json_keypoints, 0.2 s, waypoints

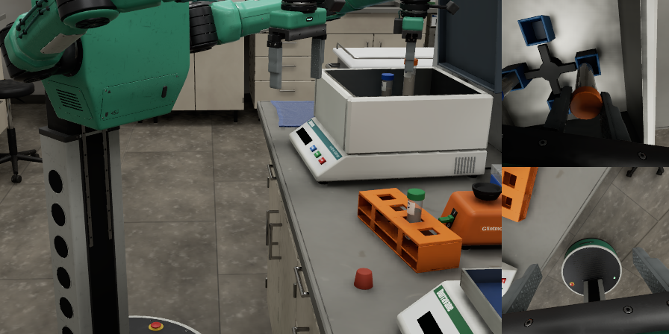R 655 -55 337, 0 0 -100, 0 -100 0, 110. L 585 493 271, -1 0 -100, 47 -88 0, 32. Camera 1430 -1065 606, -62 71 -33, 75 66 1
{"right": {"points": [654.7, -54.7, 456.8, 654.4, 10.1, 336.6, 654.6, -119.9, 337.0]}, "left": {"points": [585.4, 493.3, 391.2, 597.1, 469.8, 271.2, 572.4, 516.1, 271.2]}}

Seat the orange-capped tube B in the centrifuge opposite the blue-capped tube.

{"right": {"points": [654.9, -55.3, 456.6, 654.7, 9.4, 336.5, 654.7, -120.6, 336.7]}, "left": {"points": [585.4, 492.4, 383.3, 594.8, 473.3, 263.3, 574.7, 510.9, 263.3]}}
